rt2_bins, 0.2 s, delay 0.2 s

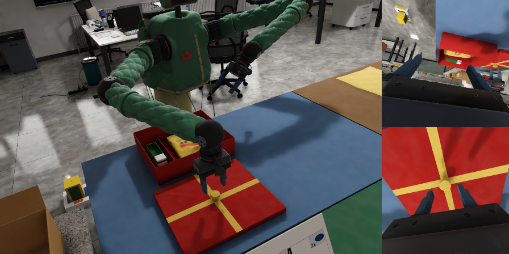R 949 -558 86, 0 1 -100, -22 -98 -1, 59. L 575 -140 188, -16 -72 -67, 97 -22 1, 110. Camera 1487 -993 761, -70 48 -53, 62 78 -10

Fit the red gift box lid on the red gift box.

0 129 127 121 128 128 128 126 128 128 128 128 128 128 0
